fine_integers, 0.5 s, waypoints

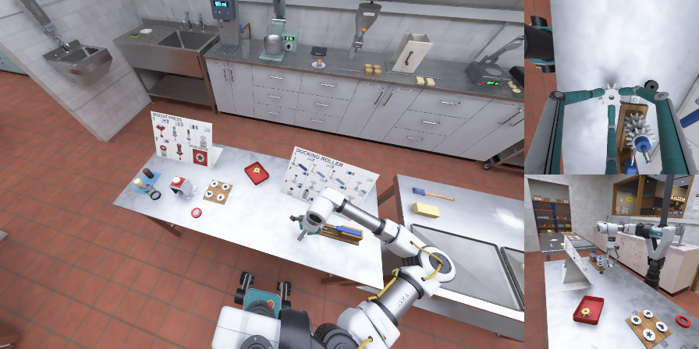R 433 -146 51, 0 0 -100, 88 -48 0, 31, tips 0 -22 198, 19 11 198, -19 11 199. Camera 151 7 951, 54 12 -83, 20 -98 0
43280,-14621,5099,-26965,-16061,-21,3113,0,-2185,19817,1933,1081,19826,-1902,1083,19857

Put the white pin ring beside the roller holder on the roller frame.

47631,-19966,14743,-25985,-17705,-5,1661,0,-1410,19600,697,405,19433,-675,397,19464
